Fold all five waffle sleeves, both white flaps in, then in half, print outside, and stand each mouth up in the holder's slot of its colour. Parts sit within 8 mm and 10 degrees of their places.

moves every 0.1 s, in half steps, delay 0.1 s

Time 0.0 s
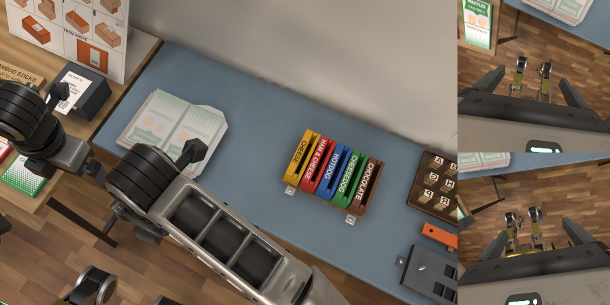C566 R476648285500600500593500464110e530607239 L429660312500600500593500464110e361618332

hold
B501500495
B504500482
B507500464
L503500501 B510499449
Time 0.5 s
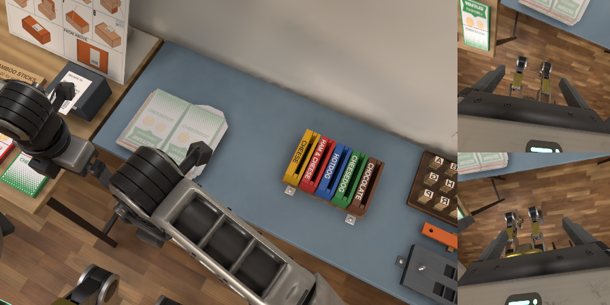C566 R479648282500600500591500459110e531607234 L434660313500600500591500459110e367618336

R502500499 B512499439
L502500499 B513499435
B512500438
B510500446
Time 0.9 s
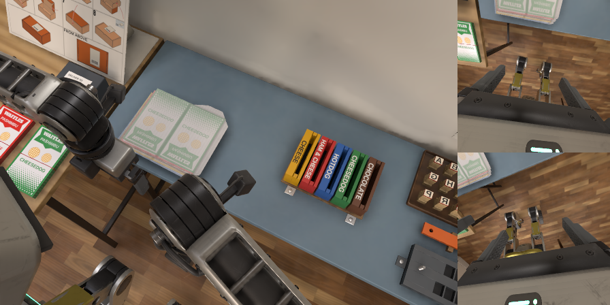C566 R490648273500600500582500442110e533607216 L452660312500600500582500443110e390618347

B507500460
B504500477
hold
R498500501 L498500501
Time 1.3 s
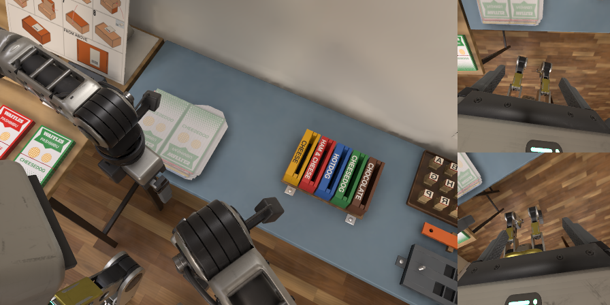C566 R495648269500600500577500436110e532607208 L460660310500600500577500436110e401618350

L498500501
hold
hold
hold
R500506500e500506500 L500506500e500506500
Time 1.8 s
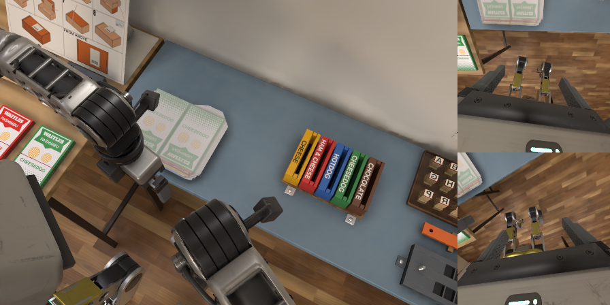C566 R494648269500600500577500436110e532607209 L459660310500600500577500436110e400618350

R500518500e500518500 L500518500e500518500
R500532500e500534500 L500534500e500532500
R500544500e500544500 L500544500e500544500
R500554500e502548499 L500552500e501550502
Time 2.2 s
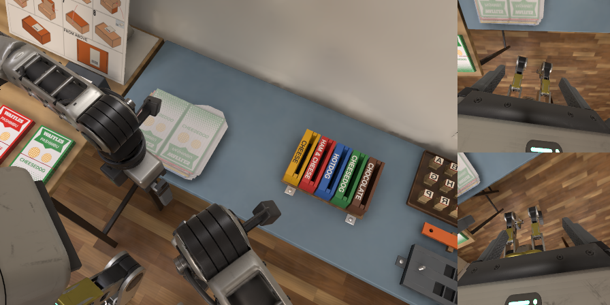C566 R494655269500600500577500436110e532613209 L459667310500600500577500436110e400624350

R500552500e502546499 L500552500e501548502
R500544500e500544500 L500546500e500542500
R500544500e500544500 L500542500e500542500
R500542500e500542500 L500540500e500542500
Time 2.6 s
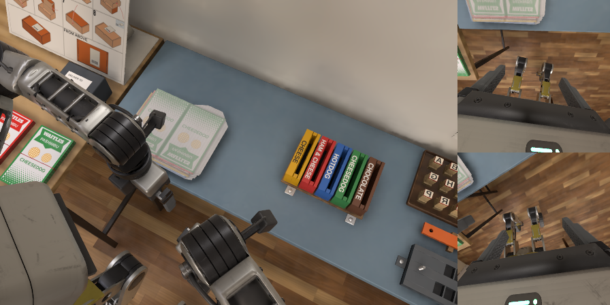C566 R494665269500600500577500436110e532623209 L459677310500600500577500436110e400634350

R500542500e500542500 L500542500e500542500
R500542500e500542500 L500544500e500542500
R500540500e500542500 L500542500e500542500
R500540500e500542500 L500540500e500542500
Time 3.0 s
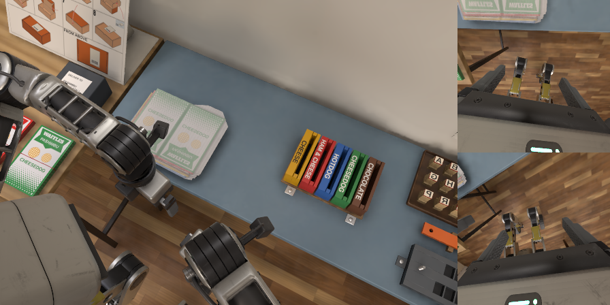C566 R494674269500600500577500436110e532632209 L459686310500600500577500436110e400643350

R500538500e500540500 L500536500e500540500
R500530500e497536499 L500528500e499534498
R500516500e497522499 L500516500e499522498
hold
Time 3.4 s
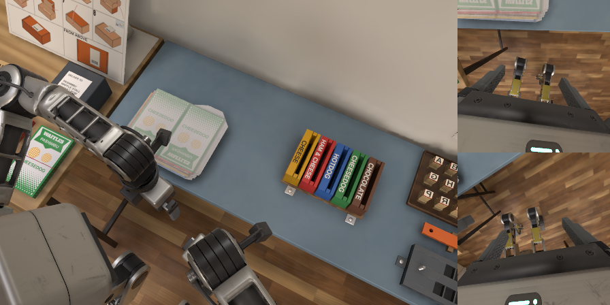C566 R494681269500600500577500436110e532639209 L459692310500600500577500436110e400651350

hold
hold
hold
R499500503501500502488 L501500502499500498489
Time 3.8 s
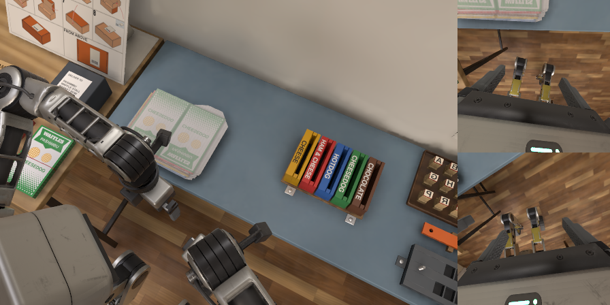C566 R494681269500600500577500436110e532639209 L459692310500600500577500436110e400650350

R493500516504498507500 L503500514496498493500
R486502533509496513481 L508502530491496489480
R478504556510494515500 L513502548491496487500
R472504573511494517488 L518502561491494484489
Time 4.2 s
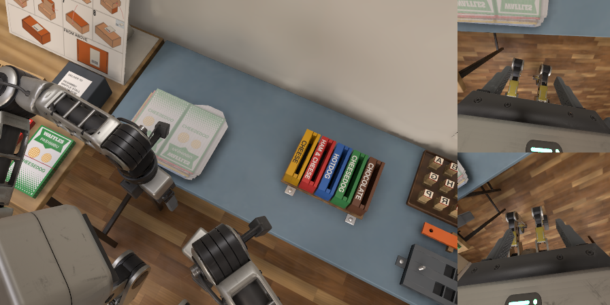C566 R492681276492600505578510438086e533640212 L461692316507600495578491438088e395654352

R465506586511494517500 L521502571491494484500
R463508591511494517488e491500567 L523504579490496485489
R464512595511496517500e486500570 L525504582490496485500
R464514595511496517488 L523506583491494484489
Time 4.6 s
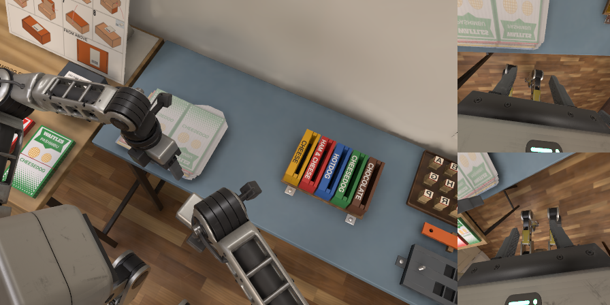C566 R484682295480597513579524443062e531641227 L466693332519597488579478442066e388660355

R464516595511496517500 L525508582492494486500
R465518597511494517488 L525508582491496487490
R466522596511494517500 L524510580491496484500
R468526595511496517488e478528564 L524512580491494484489e496516502
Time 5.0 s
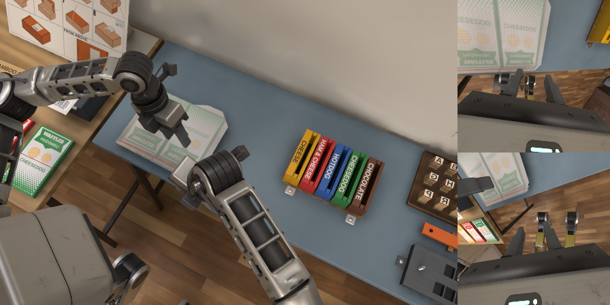C566 R477686316467593519577538449038e528646242 L471695350529594482578465447045e386665356

R470532594511496517500e477532561 L524516580491494484500e505514502
R473538592511494517500e477542561 L524518580491496484492
R478548588513494516500e478550556 L523522579491496484500
R480556584513496516500 L524526576491494484500
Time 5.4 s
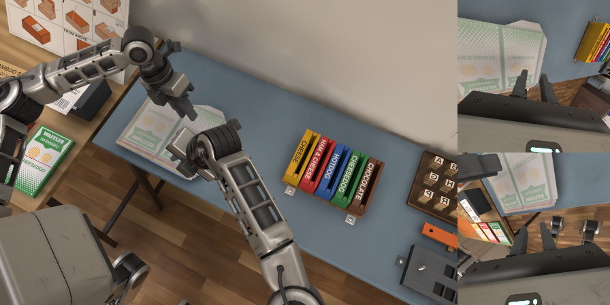C566 R471694336455586524574551455026e522654256 L476698367541588476575453453026e389669356

R486564574511496517500 L523534574491494487500
R494568563511496517500 L523540570491494487500
R502564545511496517500 L519548560491494484500
R505556529510496515500 L515552549491494484500
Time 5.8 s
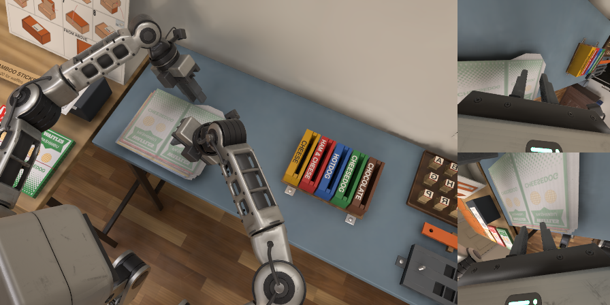C566 R469708349444578529568563462026e518668264 L481707382551581472571442460026e396674355

R503544514508496510500 L510548531491494484500
R500532504 L507540517492496486500
R498532496 L502524508495496491500
R501538493
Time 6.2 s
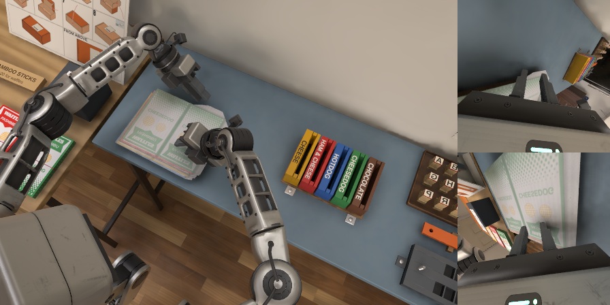C566 R469715351440574532566567466025e519675264 L483715387559574469566433466026e399680354

R500538491
hold
hold
R499536494
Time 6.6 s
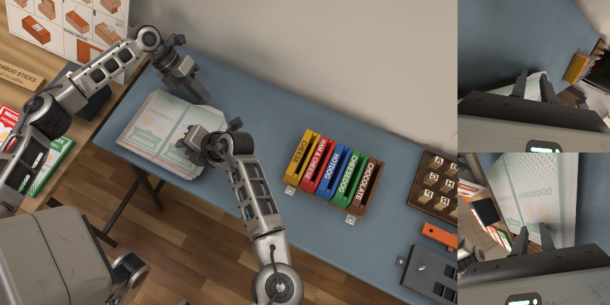C566 R469716351440573533565569468024e519676263 L482715387559574469566433466026e398681354

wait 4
L502504504
hold
L501502502
hold
hold
L512516498
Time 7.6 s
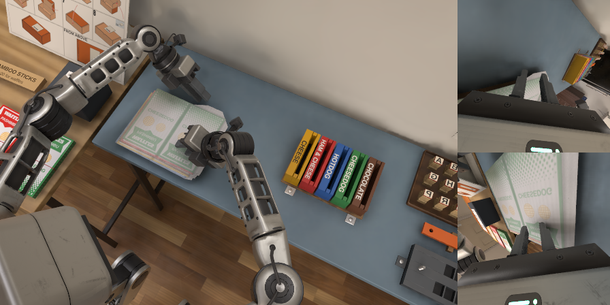C566 R469716351440573533565569467024e519676263 L482715387559574469566433466026e398681354

L523530492
L525528491
L519512494500502500500
L511500496
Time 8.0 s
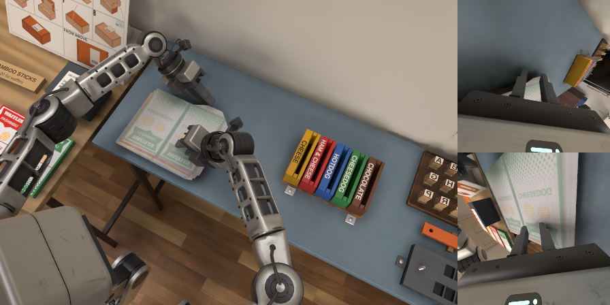C566 R469716351440573533565569467024e519676263 L486719385559574469566433466026e402682353

L506490499
L504486500
L507484496
L505482493
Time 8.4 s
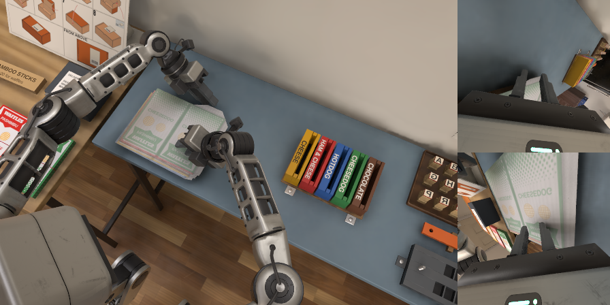C566 R469716351440573533565569467024e519676263 L488718385559575469566433465026e403681353

L503482489
L502486483
L499492478e474496507
L495500475
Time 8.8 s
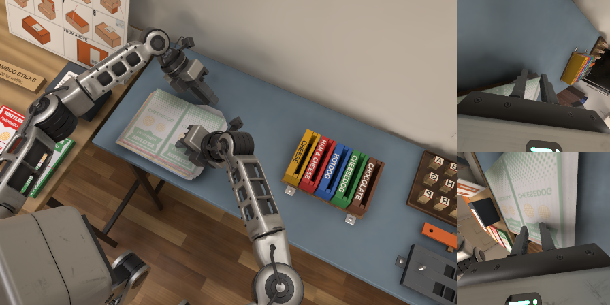C566 R469716351440573533565569467024e519676263 L488714382559574469566433465026e399680354

L495508475
L494528481
L497544486
L497548490
